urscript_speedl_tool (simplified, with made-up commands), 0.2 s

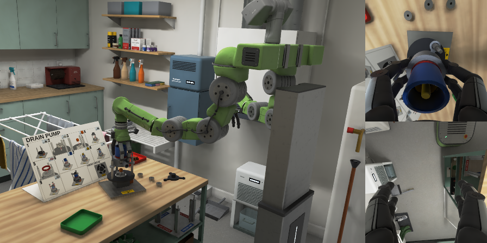R 308 549 1916, 0 100 0, -69 0 -73, 126, tips 18 -74 147, 18 74 147, -18 74 147, -18 -74 147. L -266 603 1496, 0 100 0, 54 0 -84, 64, tips 19 40 146, 18 -40 146, -18 -41 146, -18 41 146. Base. Camera 759, 1 26 96, 100 -5 0

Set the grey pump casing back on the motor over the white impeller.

right: speedl(in_tool([0.000, 0.000, 0.000, 0.00, 0.00, 0.00]), a=5)
right: rq_move(0)
right: set_thumb([0.000, 0.000, 0.000])
right: set_index([0.000, 0.000, 0.000])
right: set_middle([0.000, 0.000, 0.000])
right: set_ring([0.000, 0.000, 0.000])
left: speedl(in_tool([0.000, 0.000, 0.130, 0.00, 0.00, 0.00]), a=5)
left: rq_move(156)
left: set_thumb([0.000, 0.000, 0.000])
left: set_index([0.000, 0.000, 0.000])
left: set_middle([0.000, 0.000, 0.000])
left: set_ring([0.000, 0.000, 0.000])
set_base([0.000, 0.000, 0.00])
